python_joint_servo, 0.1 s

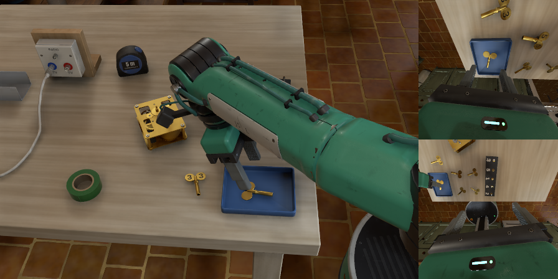R joints 111 46 -92 107 107 -98 62, 539 -212 1158, 0 0 -100, 0 -100 0, 110. L joints 88 13 -99 71 102 -97 35, 614 54 934, -32 14 -94, -38 -92 -1, 55. Torso joints 648. Camera 687 506 1507, -1 -68 -74, -100 8 -5
right.servo_j([1.930, 0.804, -1.602, 1.864, 1.875, -1.713, 1.079])
right.gripper.move(0.110)
left.servo_j([1.539, 0.235, -1.727, 1.243, 1.788, -1.695, 0.611])
left.gripper.move(0.055)
torso.move(0.648)

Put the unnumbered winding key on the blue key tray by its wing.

right.servo_j([1.934, 0.803, -1.600, 1.860, 1.879, -1.718, 1.078])
left.servo_j([1.614, 0.241, -1.720, 1.258, 1.850, -1.743, 0.620])
torso.move(0.645)
